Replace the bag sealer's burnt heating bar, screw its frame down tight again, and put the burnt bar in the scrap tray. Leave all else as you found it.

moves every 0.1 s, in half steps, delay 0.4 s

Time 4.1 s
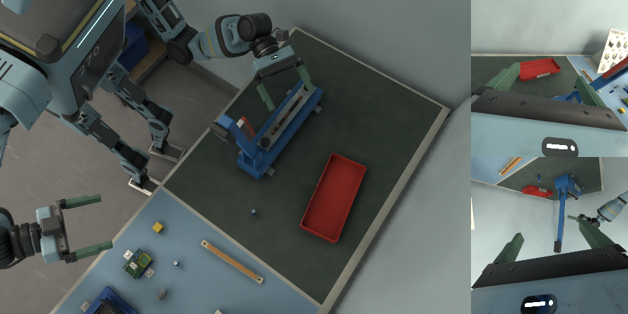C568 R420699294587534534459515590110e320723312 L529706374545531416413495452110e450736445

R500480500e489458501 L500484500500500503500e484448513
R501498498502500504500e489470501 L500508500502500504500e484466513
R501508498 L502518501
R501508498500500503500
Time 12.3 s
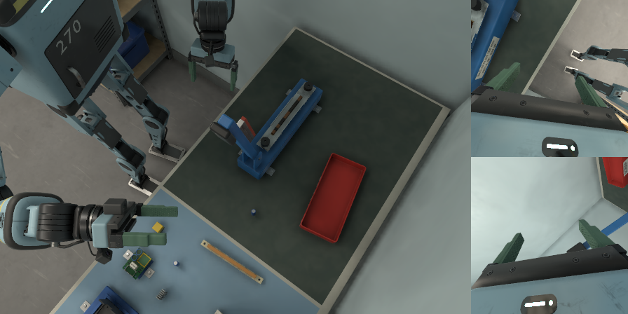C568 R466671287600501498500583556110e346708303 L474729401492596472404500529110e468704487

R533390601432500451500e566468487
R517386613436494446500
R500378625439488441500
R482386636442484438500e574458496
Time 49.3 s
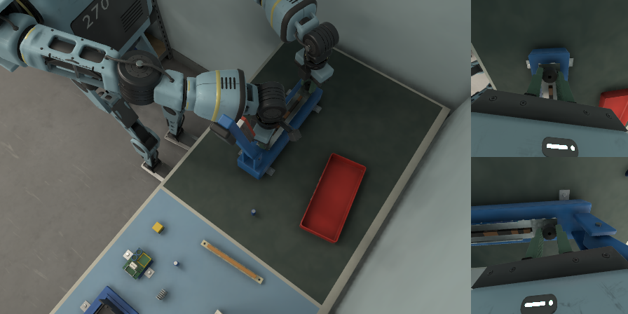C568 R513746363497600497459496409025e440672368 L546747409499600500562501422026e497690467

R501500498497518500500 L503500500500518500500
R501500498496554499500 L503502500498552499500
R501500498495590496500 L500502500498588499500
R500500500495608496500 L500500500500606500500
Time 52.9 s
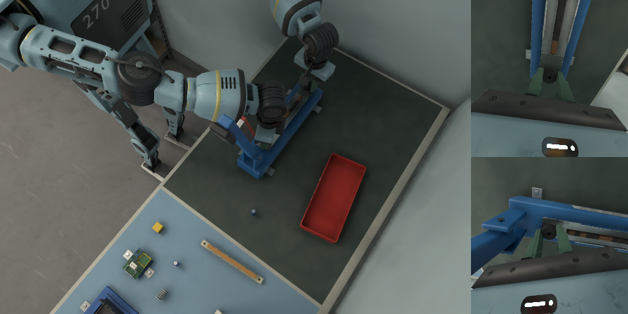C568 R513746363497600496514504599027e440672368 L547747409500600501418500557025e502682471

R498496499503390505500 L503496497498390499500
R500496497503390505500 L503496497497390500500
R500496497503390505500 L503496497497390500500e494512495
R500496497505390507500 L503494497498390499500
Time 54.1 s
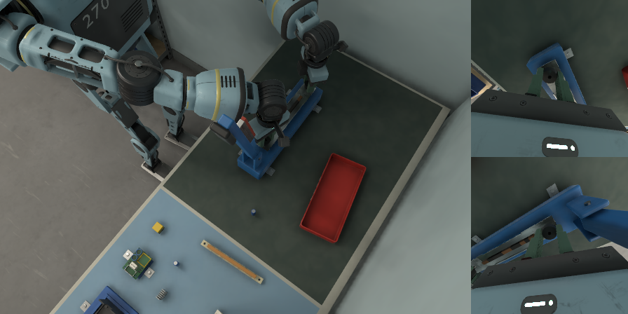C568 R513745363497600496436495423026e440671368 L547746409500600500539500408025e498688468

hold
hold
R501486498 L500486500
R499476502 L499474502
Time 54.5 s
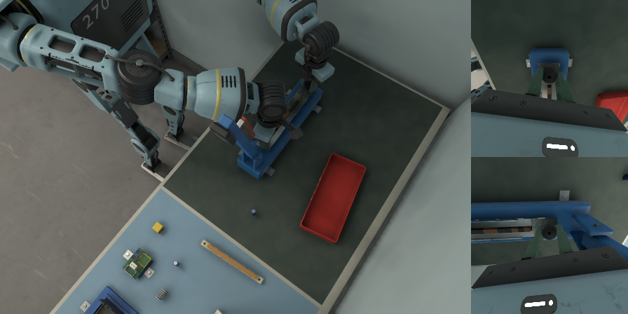C568 R513745363496600496460495408026e440671368 L547746409500600501564501423025e497689467

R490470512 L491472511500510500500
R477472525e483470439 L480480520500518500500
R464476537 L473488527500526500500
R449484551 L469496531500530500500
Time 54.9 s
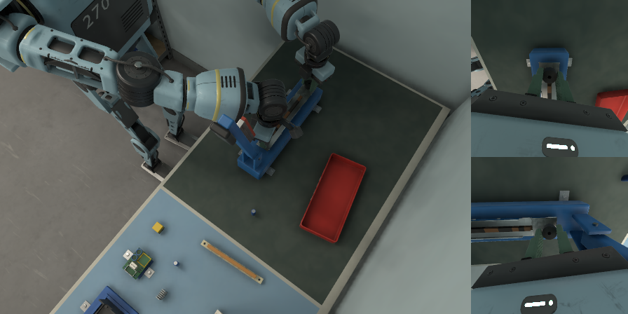C568 R513743363497600496461495408027e439670365 L547744409500600500564500423025e498689468

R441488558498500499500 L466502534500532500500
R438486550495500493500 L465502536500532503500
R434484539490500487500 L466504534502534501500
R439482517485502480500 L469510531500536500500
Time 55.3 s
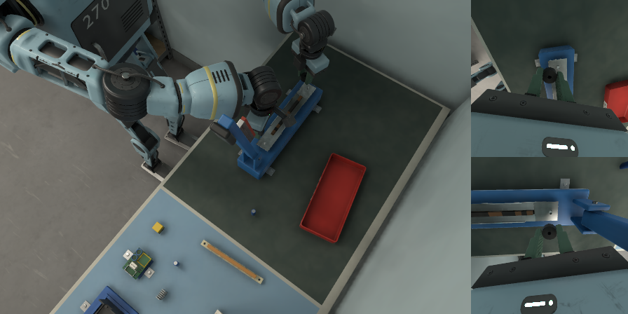C568 R506738369497600496460495408027e436665354 L542741413500600500551500414025e498692475

R448480500482502475500 L471518528500538500500e491518539
R456480487481500473500 L478526523500538500500e490516531
R461480481481500473500 L486534517500538500500e494512523
R465482476481502473500 L491544511502538501500
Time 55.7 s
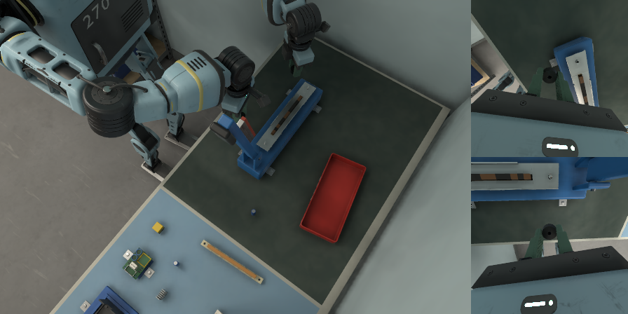C568 R493735379505599490460492409026e430660342 L535742421500600500528500404025e498697486

R467482475479502472500 L496550505500536500500
R466480472479502472500 L500552500500536500500
R465480473478502474500 L502554501500536500500
R468480476479500475500 L500546500500530500500
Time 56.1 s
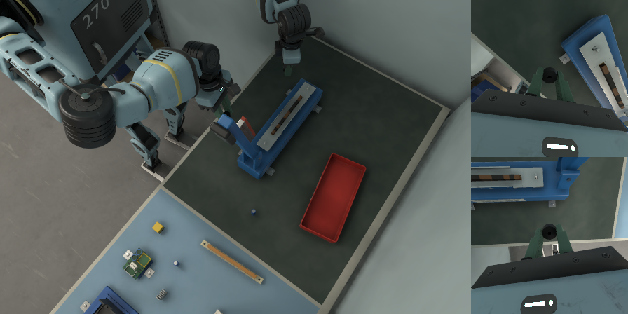C568 R482731375527593474456488411026e422652332 L530749426500600500495500400025e496701494

R471482478481500476500 L500536500498524499500
R477486484486502483500 L500526500498518499500
R485490490491502489500 L502520501500514500500
L500510500
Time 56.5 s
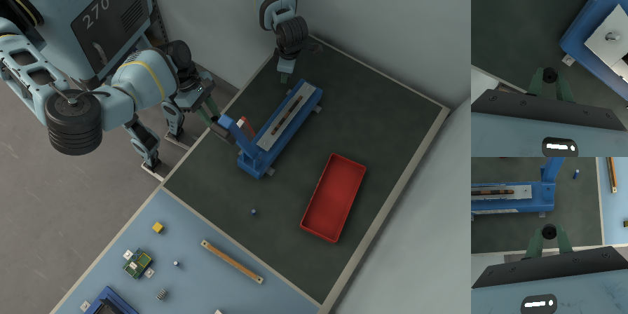C568 R475726369545580460453483414026e418649328 L530761426500600500470500405025e495702494

R500498497498500499500 L501502498500502500500
R500500500 L500502500
hold
L500502500500500500520
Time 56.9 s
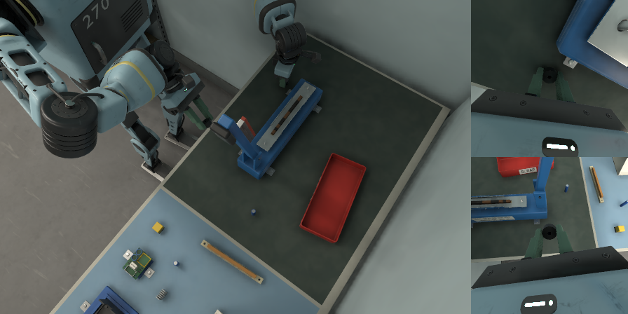C568 R471724366552572454450481415026e417649327 L530765426500600500460500408025e494703494

hold
hold
hold
L500496500
L500484500
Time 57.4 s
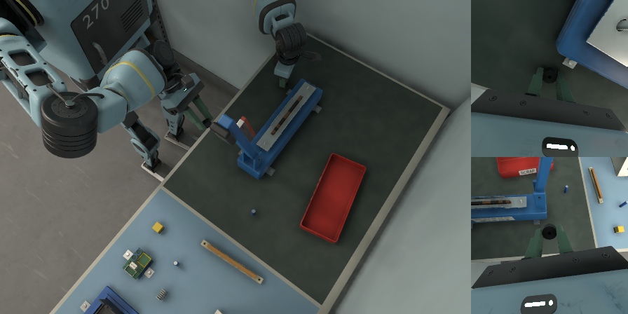C568 R471724366552572454450481415026e417649327 L530765426500600500460500408029e494703494

L500472497498502499500
L497462487498512496500
L494460476496522492500
L491464467493528489500
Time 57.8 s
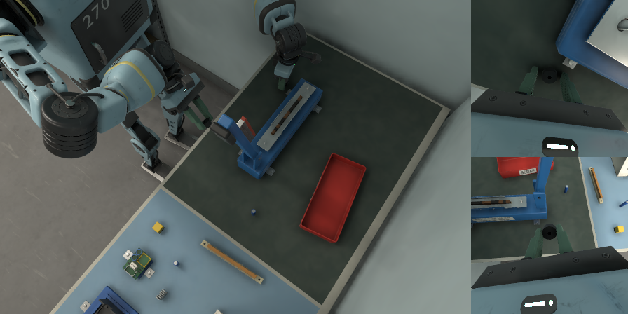C568 R471724366552572454450481415026e417649327 L530765426500600500460500408045e494703494

L490472463493532489500
L491474461492534488500
L491474461492534488500
L491474461491532489500
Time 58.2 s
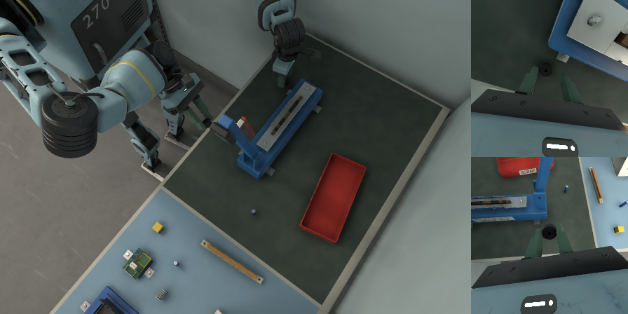C568 R471724366552572454450481415026e417649327 L530757423503600498452500412045e496701494

L489474460489532491500
L488474461489534491500
L488474461488534493500
L488474458485534493500
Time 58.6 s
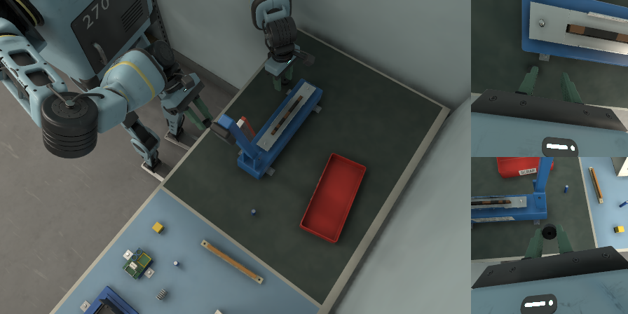C568 R471724366552572454450481415026e417649327 L527751414511599489429501429045e497699493

L487476460487532494500
L487476460487532494500
L487474460487534494500
L488472461487534494500
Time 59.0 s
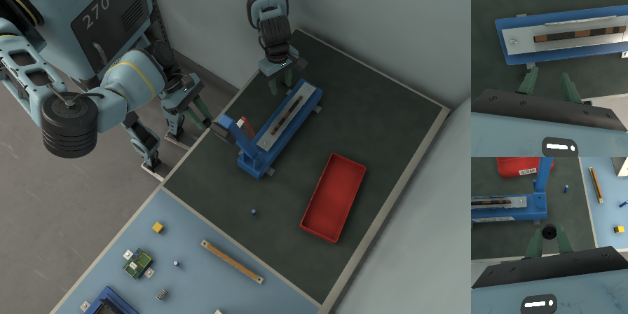C568 R471724366552572454450481415026e417649327 L525746406513597479416500446045e498697492

L488474461485532496500
L490478465486532498500
L493482468486534498500
L499484473484534500500
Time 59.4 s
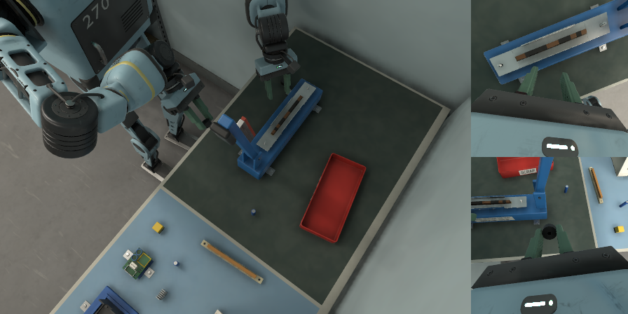C568 R471724366552572454450481415026e417649327 L522740397511593466405500469045e499696491

L502488478484534500500
L507492482486532501500
L509494486486532501500
L513498490486534504500
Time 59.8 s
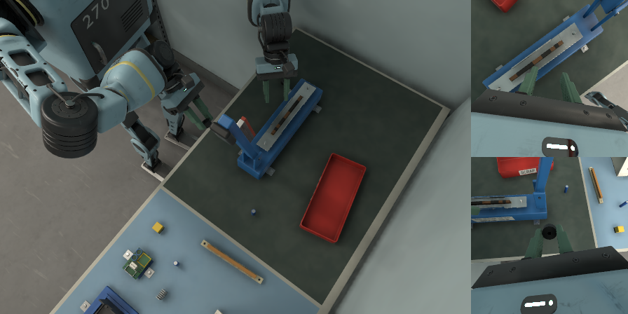C568 R471724366552572454450481415026e417649327 L520735390503589455400500494045e500695489

L517504496486534504500
L520506498486534504500
L524510502486534504500
L529512506488532505500
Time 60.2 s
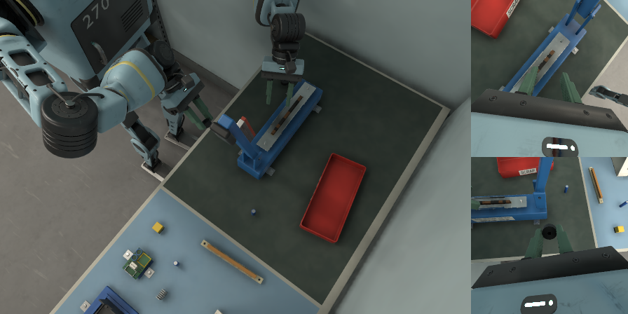C568 R471724366552572454450481415026e417649327 L521733386490584446402500519045e500694487

L528514510489530507500
L522510508492522504500
L513506506494514501500
L506504502497506500500
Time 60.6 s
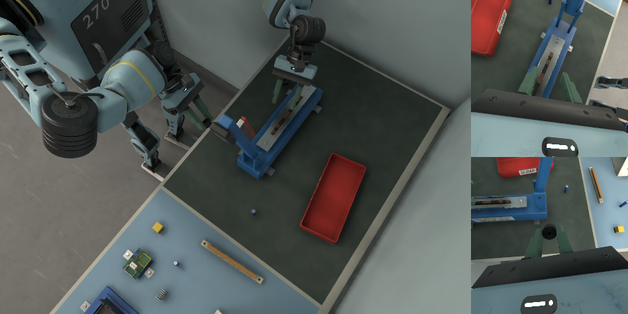C568 R471724366552572454450481415026e417649327 L526735385472577443410500544045e500693482

L502502501
hold
hold
L497514497500502500515
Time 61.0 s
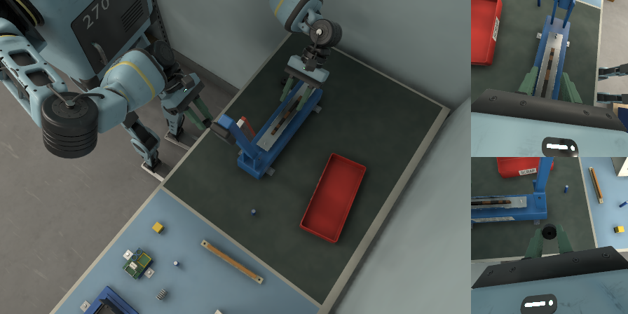C568 R471724366552572454450481415026e417649327 L530737387460572444419500558045e500689473

L494528495
L489540491500502500500
L491546489
L491540489
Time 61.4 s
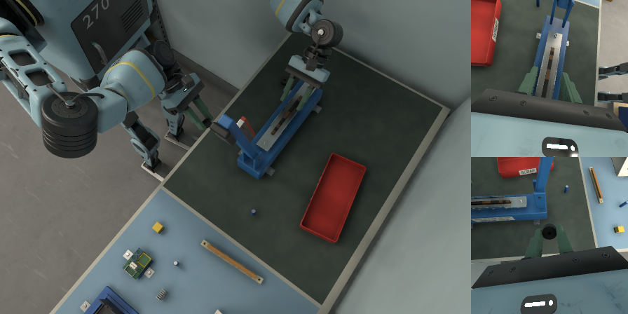C568 R471724366552572454450481415026e417649327 L530737387459572443419500559045e500689473

L494528492
L497514495
hold
hold
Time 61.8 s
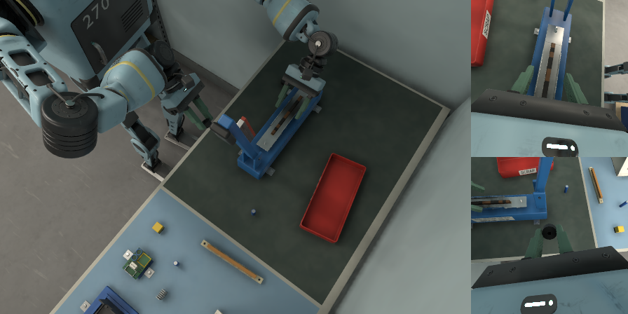C568 R471724366552572454450481415026e417649327 L528747385458571444420500560060e497690467

hold
L500500500502500501460
L500500500502500501460
L498500499500502500460
hold
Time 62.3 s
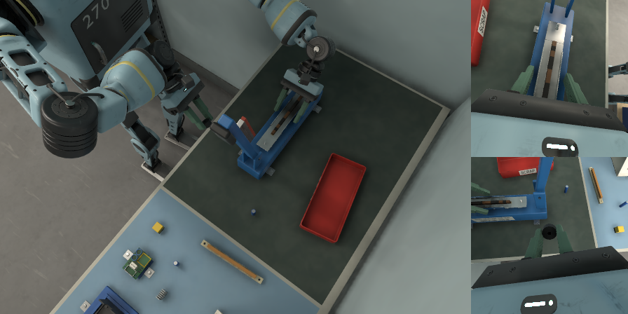C568 R471724366552572454450481415026e417649327 L527749384458571444420500560060e496690466

L500500500
L502500501500500500460
L500500500500500500460
L500500500500500500490
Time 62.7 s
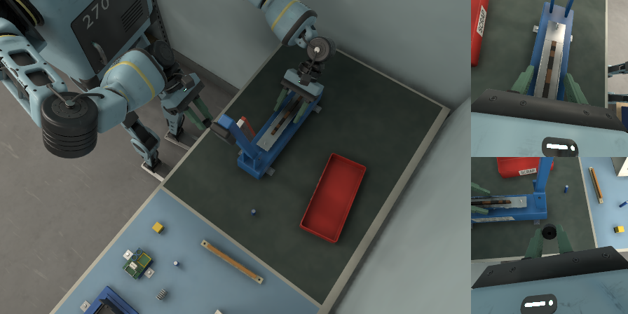C568 R471724366552572454450481415026e417649327 L527749384457572445421500561056e496690465

L500498500500500500490
L500486500500500500490
L500470500
L496454502
L488448505
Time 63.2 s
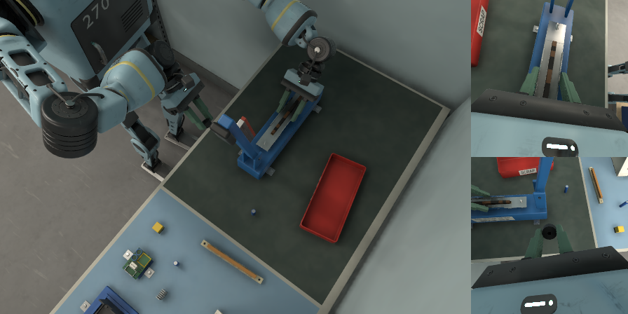C568 R471724366552572454450481415026e417649327 L527749384458572445420500561042e496690465

L464466515
L440488522
L423504530e487550578
L413506532
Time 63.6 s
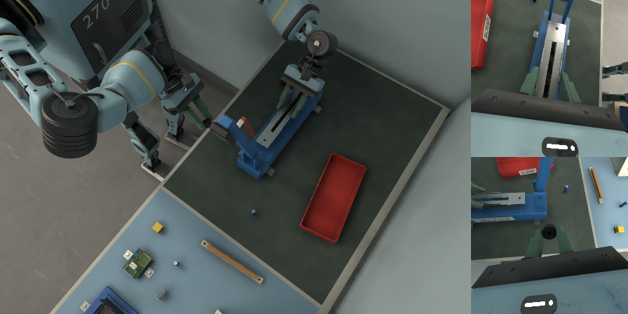C568 R471724366552572454450481415026e417649327 L527742384458572445420500560042e498690469

L416526529
L434558523
L460580513499500502500
L485582506
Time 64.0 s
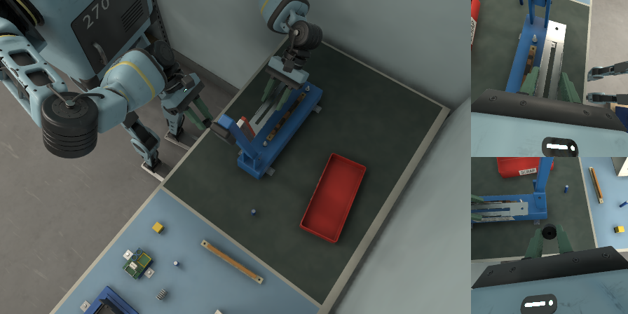C568 R471724366552572454450481415026e417649327 L514740389458572444420500560042e497697484

L497570500
L500550500
L500532500
L502524501
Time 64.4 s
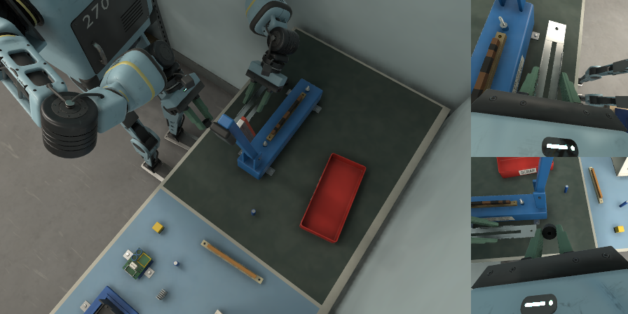C568 R471724366552572454450481415026e417649327 L501753394458571444420500560042e492706494

L500518500
L500510500
hold
hold
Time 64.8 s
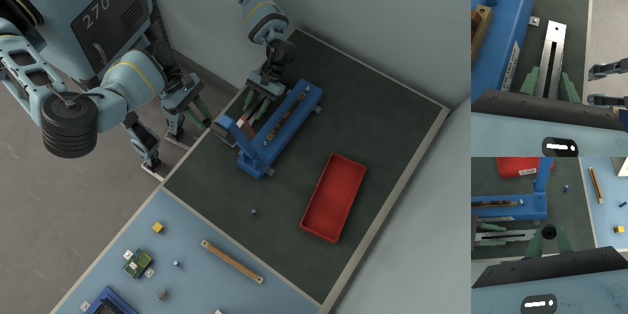C568 R471724366552572454450481415026e417649327 L501763394458571444420500560042e489709491

R501500498
L500506500501500498514
hold
hold
hold
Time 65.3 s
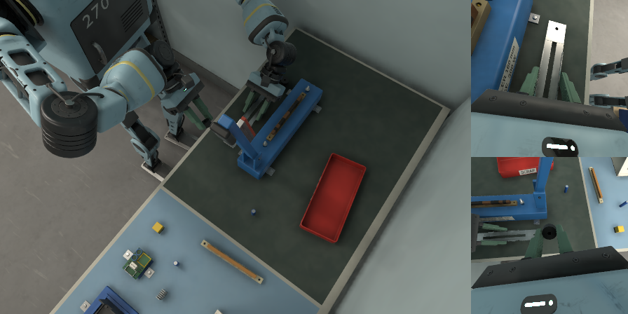C568 R471724366552572454450481415026e417649327 L501764394458571444420500560042e489709491

L495500503
L495488503500500500500
L503464503
L520438504
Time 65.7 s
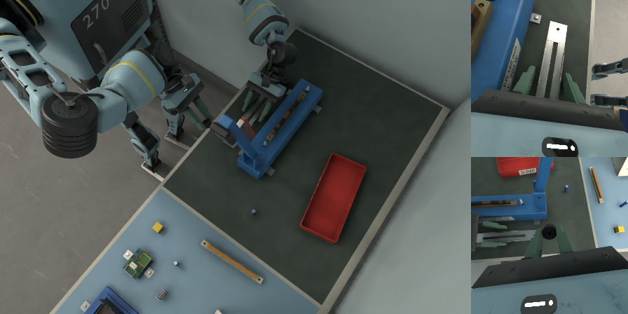C568 R471724366552572454450481415026e417649327 L502764393458571444420500560055e489709490

L536422507
L548418509499500502500
L559428498
L572448477499502502500
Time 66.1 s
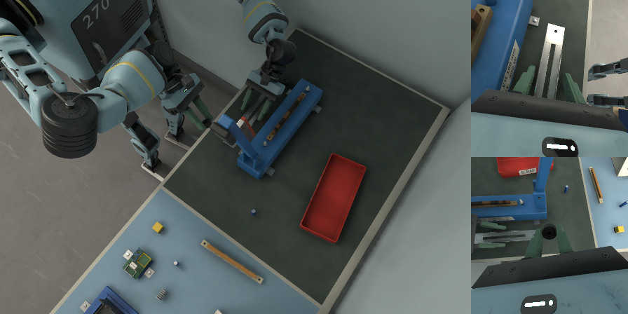C568 R471724366552572454450481415026e417649327 L502761394458571444420500560056e490708492

L573472459499502502500
L562498458499500502500
L551514461
L535528474
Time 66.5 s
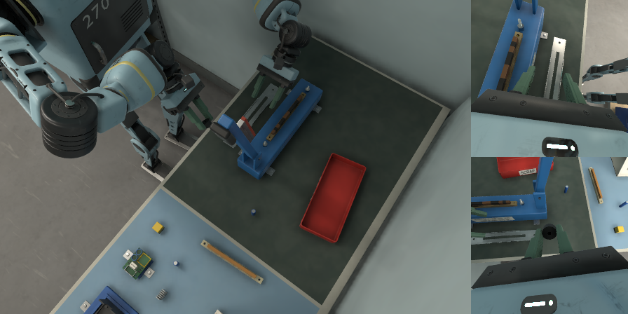C568 R471724366552572454450481415026e417649327 L512744395458571443420500560056e496701492

L517536486
L507540495
L503532500
L502520501
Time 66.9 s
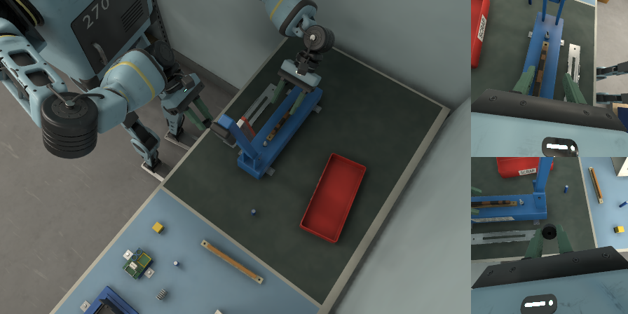C568 R471724366552572454450481415026e417649327 L527743385456570443420500561056e497690469

hold
hold
hold
L500500500500500500460
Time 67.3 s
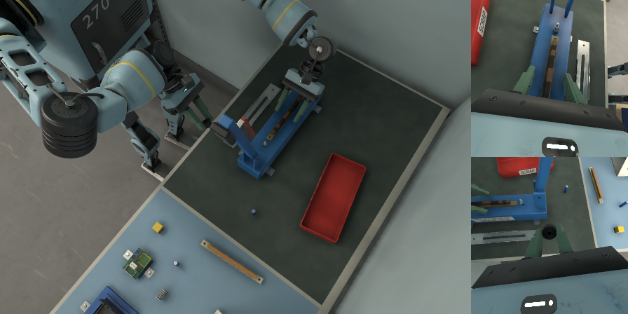C568 R471724366552572454450481415026e417649327 L528750384456570443420500561056e496689464

L500500500500500500460
L500500500500500500460
L500500500500500500461
hold
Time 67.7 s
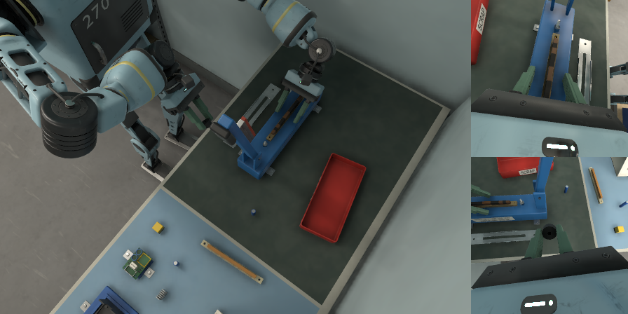C568 R471724366552572454450481415026e417649327 L528751384457570443420500560056e495689463

hold
hold
L497490500
L497476500
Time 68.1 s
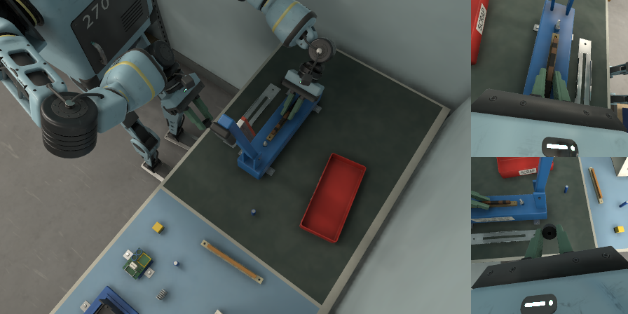C568 R471724366552572454450481415026e417649327 L528751384457570443420500560015e495689463

L487466503
L471462504
L447474508500498500500
L424492510
L409502510499498502500e482552568
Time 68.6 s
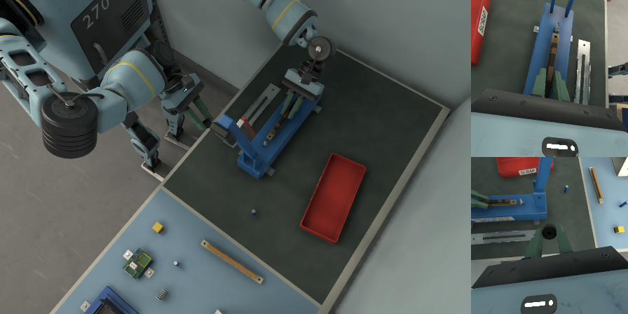C568 R471724366552572454450481415026e417649327 L528747384457570443420500560015e497691468

L401502509499498502500
L397504511499498502500
L396504509499498502500
L400516510500498500500
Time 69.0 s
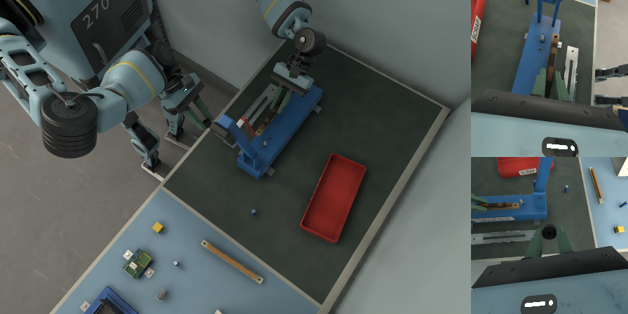C568 R471724366552572454450481415026e417649327 L517743386458571443419500559015e497697481

L411536509500498500500
L437554507
L469568503
L494566501
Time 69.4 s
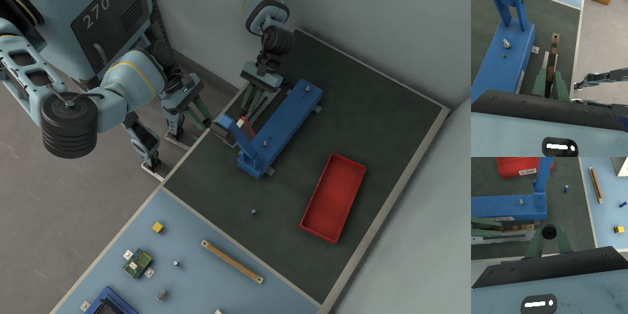C568 R471724366552572454450481415026e417649327 L492744388459570441418500557015e491707495

L500550500
L502534501
L500526500
L500520500
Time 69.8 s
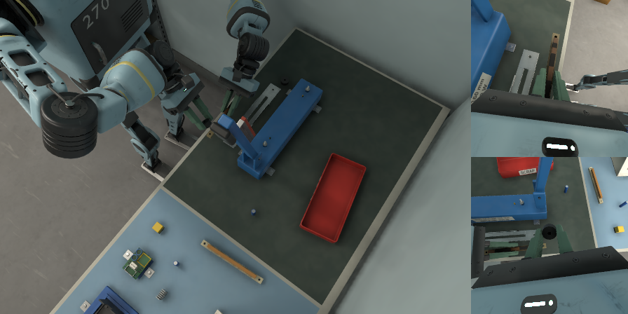C568 R471724366552572454450481415026e417649327 L481754390460570441417500556015e486712497

hold
hold
hold
hold
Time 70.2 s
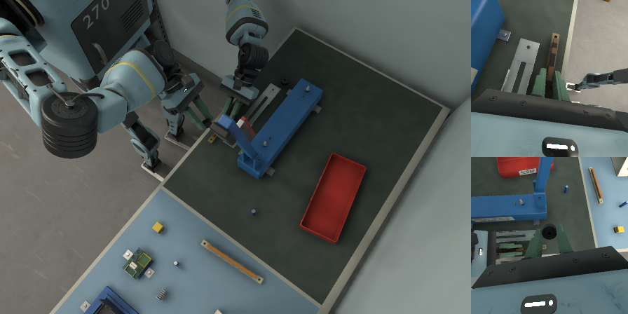C568 R471724366552572454450481415026e417649327 L481763390460570441417500556015e484714496

L502506501500498500513
hold
hold
hold
L496500502
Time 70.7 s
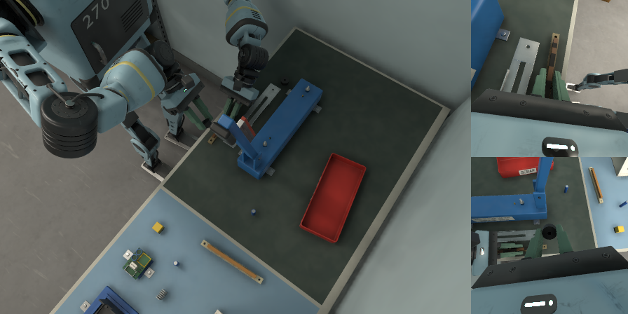C568 R471724366552572454450481415026e417649327 L481764389460570441417500556015e484714496

L496488502
L501470498
L512452489501496498500
L522452474500486500500
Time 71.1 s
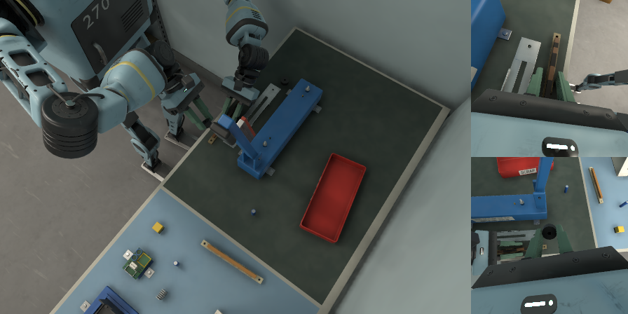C568 R471724366552572454450481415026e417650327 L482764389460569440417500555028e484715496

L537462456500476500500
L547472443500470500500
L550476443500468500500
L543482452500472500500
